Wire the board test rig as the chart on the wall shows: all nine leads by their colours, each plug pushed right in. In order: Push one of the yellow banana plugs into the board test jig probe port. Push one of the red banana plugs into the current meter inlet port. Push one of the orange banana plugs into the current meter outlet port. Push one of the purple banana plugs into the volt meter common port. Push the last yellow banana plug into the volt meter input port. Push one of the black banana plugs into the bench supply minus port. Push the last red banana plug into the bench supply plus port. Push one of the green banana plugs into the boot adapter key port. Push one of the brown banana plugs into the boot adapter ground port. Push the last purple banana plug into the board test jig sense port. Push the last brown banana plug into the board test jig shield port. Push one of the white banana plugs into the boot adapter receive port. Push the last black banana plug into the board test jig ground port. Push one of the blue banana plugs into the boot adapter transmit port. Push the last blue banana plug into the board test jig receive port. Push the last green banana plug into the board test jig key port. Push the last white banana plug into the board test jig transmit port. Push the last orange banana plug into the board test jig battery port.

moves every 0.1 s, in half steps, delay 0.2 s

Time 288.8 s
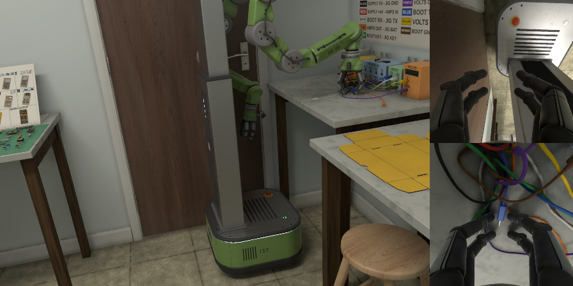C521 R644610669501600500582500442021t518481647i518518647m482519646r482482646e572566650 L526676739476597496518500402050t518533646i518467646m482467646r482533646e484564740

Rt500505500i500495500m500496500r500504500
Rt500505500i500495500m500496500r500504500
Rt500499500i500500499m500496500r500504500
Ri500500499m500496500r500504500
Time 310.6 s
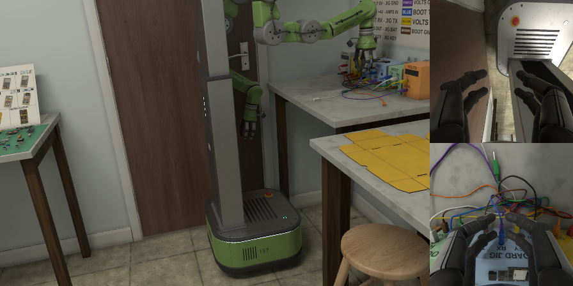C521 R663590684500600500470500595018t518482646i518516646m482517646r482482646e592539659 L527676739476597496518500402050t518533646i518467646m482467646r482533646e485564740

R456504484500406500500m500499500
R459508485500406500500e464510487
R461508484500404500500e466522487 Le496502500
R459508485498404501500e467524488 Le498500501
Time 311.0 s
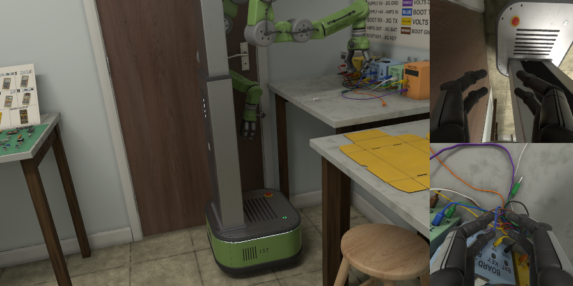C521 R654590681501600501417500556021t518481646i518518647m482519647r482481647e583537656 L526676739476597496518500402050t518533646i518467646m482467646r482533646e484564740

R459508485498406501500e465518489
R459510485500406500500e464520487 Le500500500
R459508485501404502500e464522487 Le500498500
R459508485498404501500e464516487
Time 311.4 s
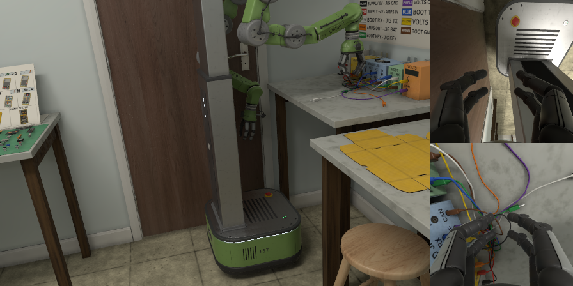C521 R646592678501600500401501490021t518481646i518518647m482519647r482481647e575542653 L526676739476597496518500402050t518533646i518467646m482467646r482533646e484564740

R459510485498406501500e464516487
R459514485500406500500e464516487 Le503498501
R464516487501406502500e467516488
R468520488500404500500e469510489
